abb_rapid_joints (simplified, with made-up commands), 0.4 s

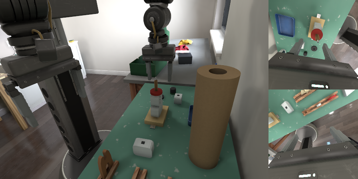R joints 83 41 -96 124 -84 -10 172, 416 -259 252, 0 0 -100, 0 -100 0, 110. L joints 86 11 -114 94 -66 -6 97, 484 95 181, 1 0 -100, -97 -23 -1, 67. Torso joints 848. Base. Camera 727 -376 422, -55 69 -48, 81 57 -10
T_ROB_R: MoveAbsJ [83.1,41.0,-96.0,123.8,-84.1,-10.1,172.4], v10, fine, tool0;
T_ROB_R: g_MoveTo 110.0;
T_ROB_L: MoveAbsJ [85.8,10.8,-114.0,94.5,-65.7,-6.3,96.6], v10, fine, tool0;
T_ROB_L: g_MoveTo 67.3;
Set_torso [848.2];
Set_base [0.0,0.0,0.0];

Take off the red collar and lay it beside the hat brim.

T_ROB_R: MoveAbsJ [82.9,41.1,-96.1,123.8,-84.0,-10.3,172.4], v10, fine, tool0;
T_ROB_L: MoveAbsJ [81.1,7.1,-115.4,88.9,-63.5,-8.6,95.1], v150, fine, tool0;
Set_torso [849.4];
